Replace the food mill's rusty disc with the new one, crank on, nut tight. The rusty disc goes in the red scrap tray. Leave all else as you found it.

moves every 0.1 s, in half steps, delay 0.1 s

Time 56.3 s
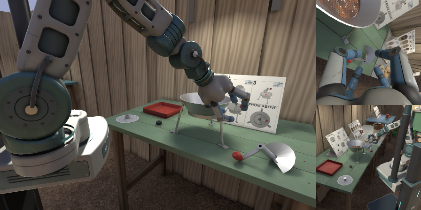C516 R562540386569568527563463432056t500462657i538500658m500537657r462500657e467458338

R469442583490486501500
R470448589490486501500
R474452593490486499500
R477462596492484499500
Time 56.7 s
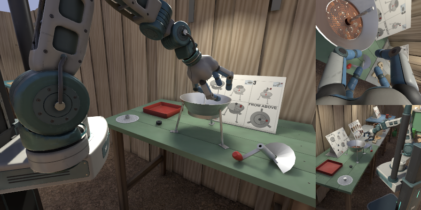C516 R556529402566569529569459441056t500462657i538500658m500537657r462500657e463455340

R479472600492484499500
R485488601492486499500
R497510598492486499500
R513534584492484497500
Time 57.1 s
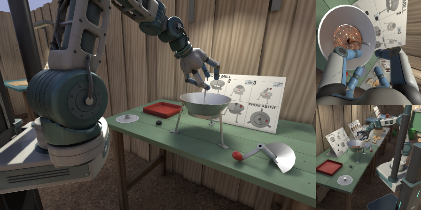C516 R551524426563571532576455453056t500462657i538500658m500537657r462500657e468456349

R528560562492484497500
R533578541494486497500e540536550
R522592519496490497500
R508592503
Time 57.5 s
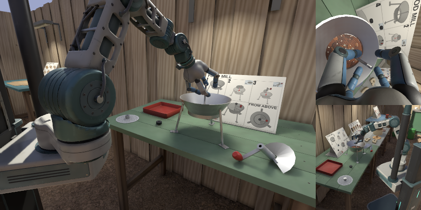C516 R557537438560572535579451464056t500462657i538500658m500537657r462500657e477461362

R501582496
R500564498
R498542498
R498522498
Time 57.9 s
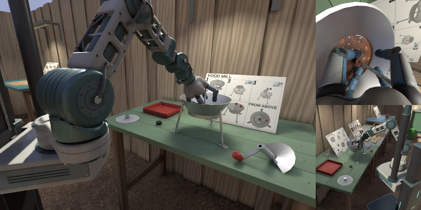C516 R557553438560572535580451465056t500462657i538500658m500537657r462500657e481467368

R500508500
hold
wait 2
Rt500508501i490500500m500492501r509500501
Rt500511501i487500500m500489501r511500501
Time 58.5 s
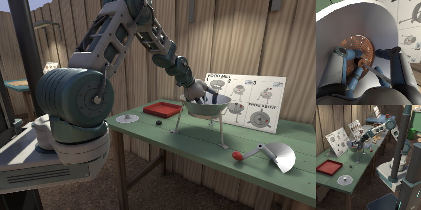C516 R557555438560572536580451465056t500462657i538500658m500537657r462500657e481468369

Rt500508500i492500500m500492500r508500500
Rt500505498i492500497m500492497r508500497
Rt500510495i485500493m500485493r516500493
R500500500t500516492i477500488m500477489r525500488
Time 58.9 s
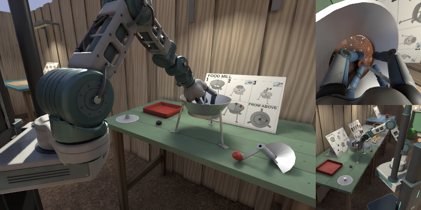C516 R557555438560572535580451465037t500471658i527500657m500528657r471500658e481468369

R500494500t500516493i480500490m500480490r525500488
R500480500i488500494m500488494
R500458500i494500497m500494497
R500428500
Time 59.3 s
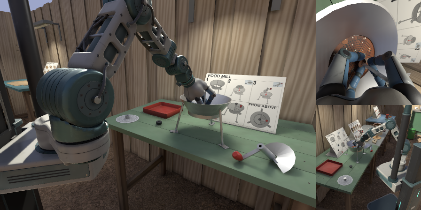C516 R557554438560572535580451465018t500474656i510500649m500511649r473500657e481467368

R500404500
R500390500
R500388500
R500386500
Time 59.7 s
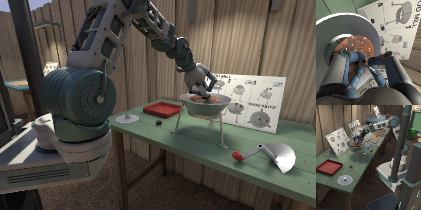C516 R557535438560572536580451465018t500474656i510500649m500511650r473500657e478461363

R497394506498498502500
R489416521498494502500
R480446542498490502500
R467480568500486502500
